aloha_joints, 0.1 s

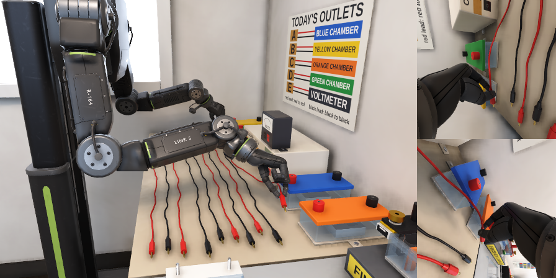R joints -2 15 -5 105 -26 -59 13, 502 -335 76, 16 -53 -84, 98 -5 21, 0, tips 16 34 104, 14 49 106, 5 37 56, -8 35 49, -18 34 45. L joints -3 24 -2 110 0 -67 -27, 476 356 83, 13 62 -77, -91 38 16, 0, tips 18 -32 104, 14 -48 105, 5 -37 57, -8 -34 50, -18 -34 46. Torso joints 820. Base. Camera 234 -935 410, 15 94 -30, 99 -15 0
[-0.057, 0.413, -0.039, 1.925, 0.001, -1.166, -0.466, 0.00, 0.018, -0.032, 0.104, 0.014, -0.048, 0.105, 0.005, -0.037, 0.057, -0.008, -0.034, 0.050, -0.018, -0.034, 0.046, -0.037, 0.263, -0.096, 1.834, -0.448, -1.028, 0.220, 0.00, 0.016, 0.034, 0.104, 0.014, 0.049, 0.106, 0.005, 0.037, 0.056, -0.008, 0.035, 0.049, -0.018, 0.034, 0.045, 0.820, 0.000, 0.000, 0.000]

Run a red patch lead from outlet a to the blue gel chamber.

[-0.071, 0.483, -0.048, 2.015, 0.256, -1.238, -0.580, 0.01, 0.017, -0.038, 0.102, 0.015, -0.041, 0.103, 0.005, -0.037, 0.057, -0.008, -0.034, 0.050, -0.018, -0.034, 0.046, -0.068, 0.270, -0.032, 1.936, -0.299, -1.023, 0.241, 0.00, 0.016, 0.040, 0.102, 0.015, 0.042, 0.103, 0.005, 0.037, 0.056, -0.008, 0.035, 0.049, -0.018, 0.034, 0.046, 0.820, 0.000, 0.000, 0.000]
